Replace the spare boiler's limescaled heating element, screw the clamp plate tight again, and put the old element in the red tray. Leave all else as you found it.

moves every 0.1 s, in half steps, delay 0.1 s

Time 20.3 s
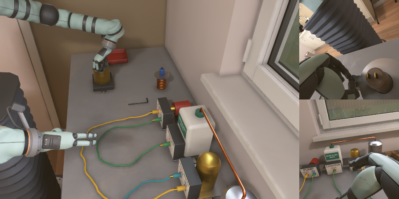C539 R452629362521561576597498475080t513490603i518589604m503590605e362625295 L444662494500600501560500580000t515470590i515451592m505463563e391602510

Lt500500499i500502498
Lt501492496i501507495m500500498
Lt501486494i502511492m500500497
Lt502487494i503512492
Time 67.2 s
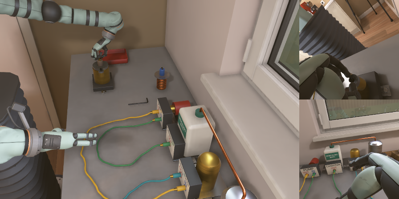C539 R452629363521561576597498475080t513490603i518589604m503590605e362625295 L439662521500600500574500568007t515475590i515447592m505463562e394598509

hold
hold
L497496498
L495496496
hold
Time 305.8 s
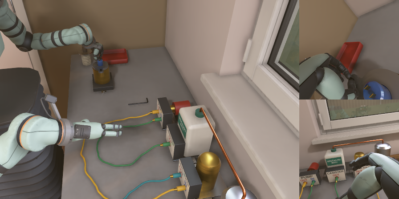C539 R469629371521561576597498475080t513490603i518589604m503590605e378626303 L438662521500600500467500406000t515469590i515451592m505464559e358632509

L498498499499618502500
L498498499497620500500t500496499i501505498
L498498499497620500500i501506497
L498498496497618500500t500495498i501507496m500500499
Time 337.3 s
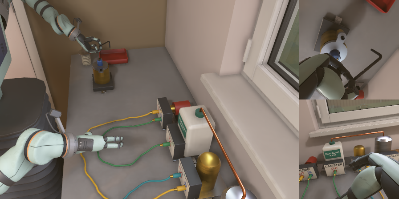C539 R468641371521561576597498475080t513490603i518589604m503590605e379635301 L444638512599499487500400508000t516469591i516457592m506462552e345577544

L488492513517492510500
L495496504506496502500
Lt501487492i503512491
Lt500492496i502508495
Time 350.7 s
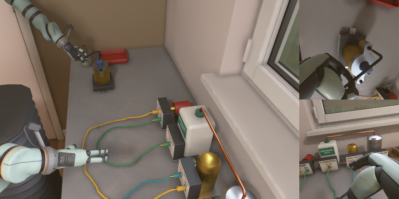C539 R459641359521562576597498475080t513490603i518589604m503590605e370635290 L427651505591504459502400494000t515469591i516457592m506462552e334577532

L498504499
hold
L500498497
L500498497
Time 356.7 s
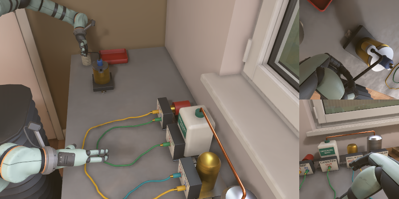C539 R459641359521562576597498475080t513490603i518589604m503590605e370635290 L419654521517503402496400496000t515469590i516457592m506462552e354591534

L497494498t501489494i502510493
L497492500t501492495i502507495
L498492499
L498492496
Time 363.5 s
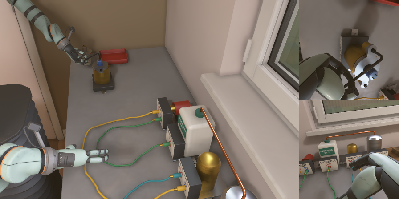C539 R459641359521562576597498475080t513490603i518589604m503590605e370635290 L426654506587506452503400493000t515469590i516457592m506462552e337576533

L486496522502534501500
L488498523502536501500
L489498525500536500500
L491498526500534500500
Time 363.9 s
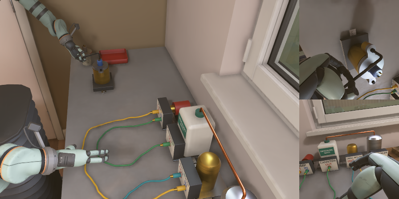C539 R459641359521561576597498475080t513490603i518589604m503590605e370635290 L423654510572506431502400493000t515468590i516457592m506462552e341573533

L493498527500534500500
L494498525500532500500
L497500515500520500500
L498500506
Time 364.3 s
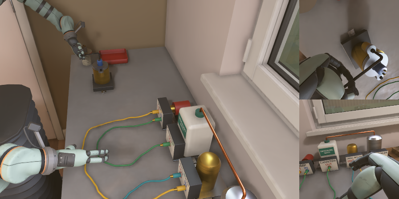C539 R459641359521561576597498475080t513490603i518589604m503590605e370635290 L421654514554506416500400493000t515468590i516457592m506462552e344578534

L499498504
hold
L499498504501502498500
L498498513501516498500
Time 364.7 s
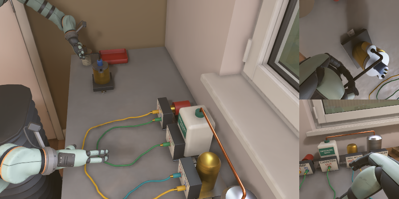C539 R459641359521561576597498475080t513490603i518589604m503590605e370635290 L420654515549506413499400493000t515468590i516457592m506462552e344579534

L498498523502528501500
L498498526500532503500
L501498526500534500500
L503498527500534500500
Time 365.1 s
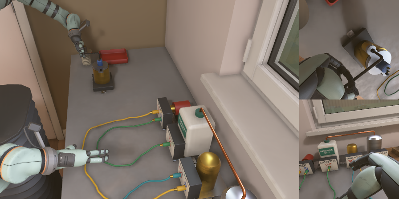C539 R459641359521561576597498475080t513490603i518589604m503590605e370635290 L419654518533506406499400493000t515468590i516457592m506462552e348583534

L503498527500534500500
L505500526501534498500
L507500525501532498500
L505498516500520500500
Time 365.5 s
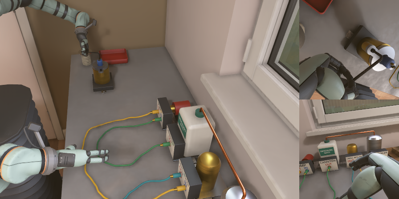C539 R459641359521561576597498475080t513490603i518589604m503590605e370635290 L419654523508506401496400493000t515468591i516457592m506462552e358590534

hold
hold
hold
L498498493500488500500
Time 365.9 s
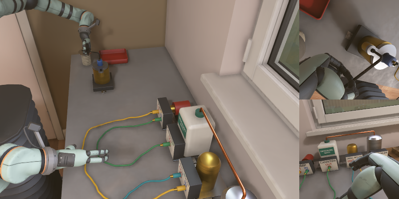C539 R459641359521561576597498475080t513490603i518589604m503590605e370635290 L419654525499506400496400494000t515468591i516457592m506462552e363592533

L493498485500474500500
L494496481500470500500e455472507
L495494479500470500500
L497494483500480500500
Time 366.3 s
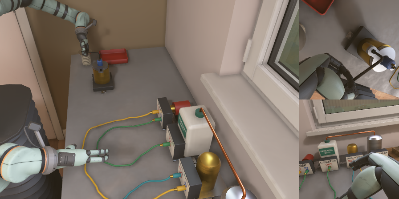C539 R459641359521562576597498475080t513490603i518589604m503590605e370635290 L419654523514506401497400493000t515468590i516457592m506462552e356589534

L499494492t503488493i503512491
L500494500t502492495i502508494
L499494502t502493496i502508495
L498492499t501491495i502508494
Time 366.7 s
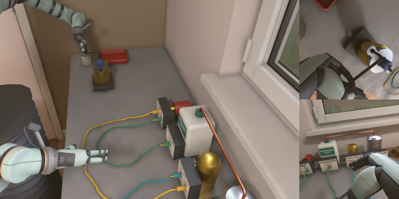C539 R459641359521562576597498475080t513490603i518589604m503590605e370635290 L419654521522506403497400493000t515468590i516457592m506462552e352586534

Lt501492496i502508495
L498492499
L498492499
L498492499
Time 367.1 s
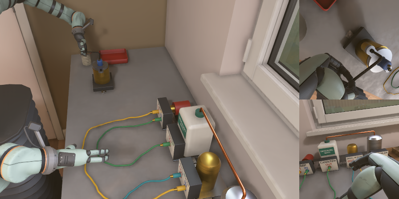C539 R459641359521562576597498475080t513490603i518589604m503590605e370635290 L419653521522506403498400493000t515469590i516457592m506462552e352585534

L500490497
L500488497
L498486499
L498488499
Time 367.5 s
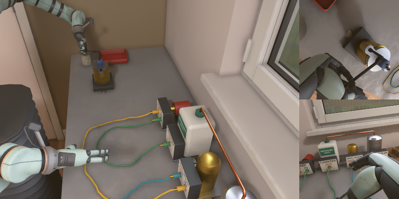C539 R459641359521562576597498475080t513490603i518589604m503590605e370635290 L419651521522506403498400493000t515469590i516457592m506462552e352584534

L498488499
hold
hold
hold
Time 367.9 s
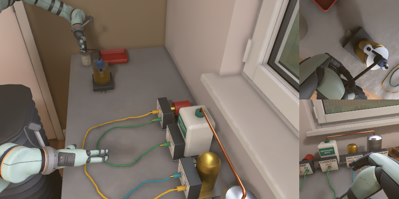C539 R459641359521562576597498475080t513490603i518589604m503590605e370635290 L419650521522506403498400493000t515469590i516457592m506462552e351583534

L498496489501488498500
L498496479501476498500
L496496475503468500500
L497496473503466500500
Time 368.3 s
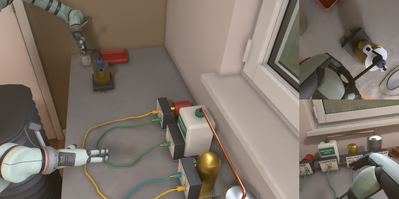C539 R459641359520562576597498475080t513490603i518589604m503590605e370635290 L420650519531507405498400492000t515469590i516457592m506462552e349581534

L499496474500466500500t501491495i502508494
L503496475500466500500t501492496i502508495
L503496475501468498500
L505496476501468498500
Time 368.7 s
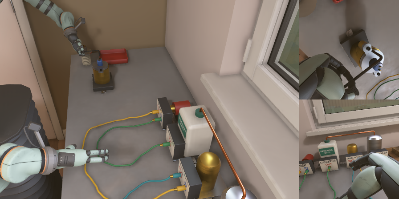C539 R459641359521562576597498475080t513490603i518589604m503590605e370635290 L421650514554507416500400491000t515469590i516457592m506462552e343573534

L507498478500466500500
L507496478500466500500
L508496479500466500500
L511496478500466500500
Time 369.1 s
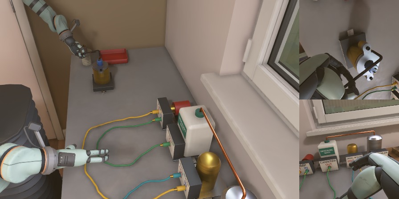C539 R459641359521562576597498475080t513490603i518589604m503590605e370635290 L423650510574507433502400491000t515469590i516457592m506462552e342568533

L513498479501466498500
L513498479500468500500
L511498481500470500500
L511496485500472500500
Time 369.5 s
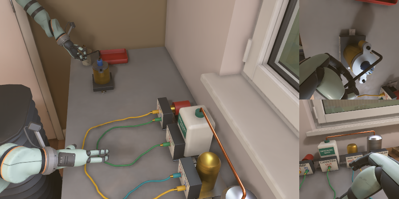C539 R459641359521562576597498475080t513490603i518589604m503590605e370635290 L426650506588508453504400492000t515469590i516457592m506462552e338570532

L505496494500482500500
hold
hold
L500504500
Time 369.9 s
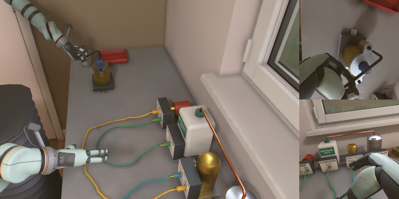C539 R459641359521562576597498475080t513490603i518589604m503590605e370635290 L428650505594508465506400493000t515469590i516457592m506462552e334577532

L500510500
L498510499
L498508499
hold
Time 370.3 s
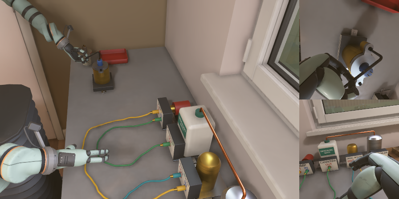C539 R459641359521562576597498475080t513490603i518589604m503590605e370635290 L428652505593508465505400493000t515469590i516457592m506462552e334579532

L500500500
hold
L500498497
L498498499
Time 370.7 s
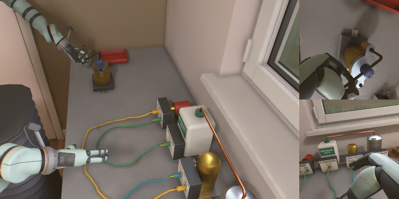C539 R459641359521562576597498475080t513490603i518589604m503590605e370635290 L428653505593508465505400492000t515469590i516457592m506462552e334580532

L494498501
L497500500
L502498497
L500498497
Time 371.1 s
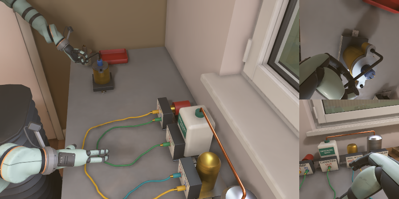C539 R459641359521562576597498475080t513490603i518589604m503590605e370635290 L428653505593508465506400492000t515469590i516457592m506462552e334580532

L496498499
L498498499
hold
L498500499
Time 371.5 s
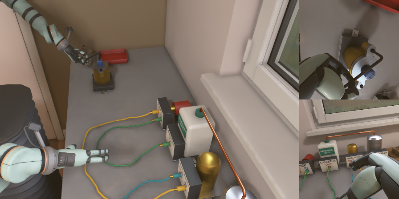C539 R459641359521562576597498475080t513490603i518589604m503590605e370635290 L428654505593508465506400492000t515469590i516457592m506462552e334581532

L497500500
L498498499
L501498498
hold
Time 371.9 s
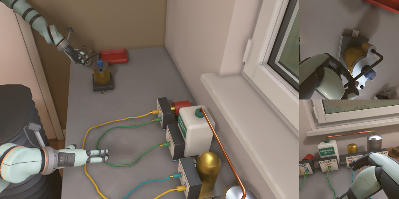C539 R459641359521562576597498475080t513490603i518589604m503590605e370635290 L428654505593508465506400492000t515469590i516457592m506462552e334581532

L500498500
Lt501491495i502509493
Li502509494
Lt501490495i502510493
Lt501488493i502512491
L497498500500504500500t502486491i503514489
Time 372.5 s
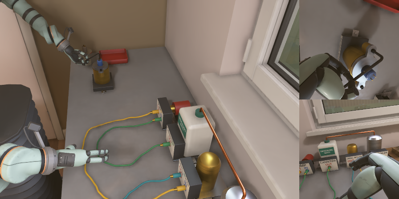C539 R459641359521561576597498475080t513490603i518589604m503590605e370635290 L428654505593508465505400492000t515469590i516457592m506462552e334582532

L492498507500516500500t502484490i503515488
L488498513501528498500
L486496519501532498500t502487493i503512491
L485494521500534500500t502487492i503513490
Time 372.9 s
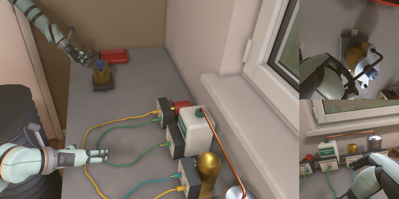C539 R459641359521562576597498475080t513490603i518589604m503590605e370635290 L427654506589507455504400492000t515468590i516457592m506462552e338576533

L485496524500534500500t502485491i503514489
L484498525502536501500t502484490i504515488
L484500528502536501500e516498502
L486500529500534500500i504516487
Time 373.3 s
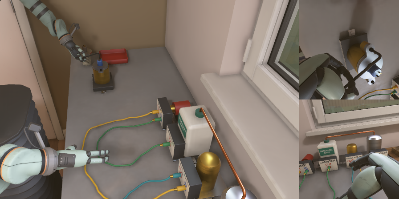C539 R460641359521561576597498475080t513490603i518589604m503590605e370635290 L423654510572507431501400491000t515469591i516457592m506462552e343571533

L489500529500534500500
L492500528502536501500
L493500530502536501500
L493500530500534500500
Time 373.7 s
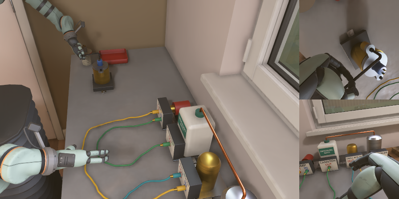C539 R459641359521561576597498475080t513490603i518589604m503590605e370636290 L421654514551508414499400491000t515469591i516457593m506462552e347574534

L494500532500534500500
L498500533500534500500
L499500532500534500500
L502498531500534500500t503483488
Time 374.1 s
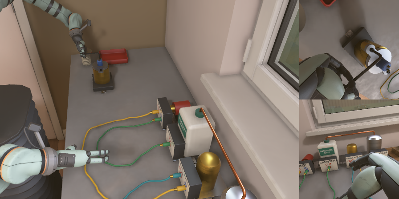C539 R459641359521561576597498475080t513490603i518589604m503590605e370636290 L419654519528507404497400492000t515469591i516458593m506462552e352580534

L504500532501534498500
L505500531501532498500
L503498522500520500500
L502500514500508500500
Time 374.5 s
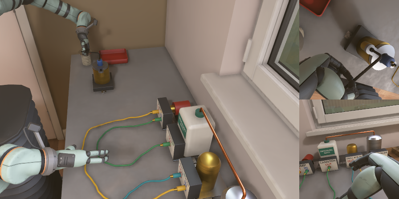C539 R459641359521561576597498475080t513490603i518589604m503590605e370636290 L419654523504507400495400492000t515469591i516458593m506462552e360587534

hold
hold
L498498499501484498500
L495498489500470500500
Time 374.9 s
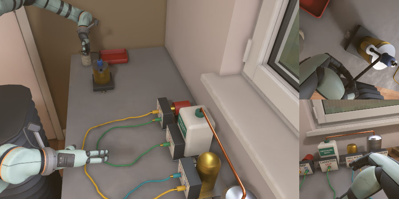C539 R459641359521561576597498475080t513490603i518589604m503590605e370636290 L419654523504508400495400492000t515469591i516458593m506462552e362588534

L494498481500464500500
L495498479500466500500
L497494483500478500500
Lt502485490i503514488
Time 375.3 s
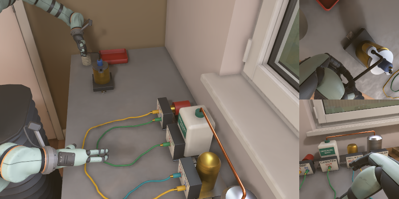C539 R459641360521562576597498475080t513490603i518589604m503590605e370636290 L419654520528508404497400491000t515469591i516457593m506462552e353582535

L500494497t501489494i502510492
L500494500t501492496i502507494
L498492499t501491495i502509493
L500492497i502508493
